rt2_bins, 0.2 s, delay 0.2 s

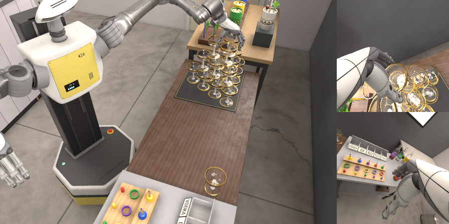R 495 -416 402, 0 0 -100, 100 0 0, 104, tips 9 -10 133, 25 112 135, 7 113 135, -11 113 131. L 506 655 307, -2 1 -100, -78 -63 1, 93, tips 10 4 134, 26 -105 136, 7 -106 136, -11 -45 64. Base. Camera 1100 -405 1043, -48 50 -72, 72 69 0

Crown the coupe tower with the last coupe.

0 128 128 128 128 128 128 0 128 128 128 128 128 128 128 128 128 128 128 128 138 112 134 128 128 123 6 128 129 128 127 127 128 128 128 128 128 128 128 128 128 128
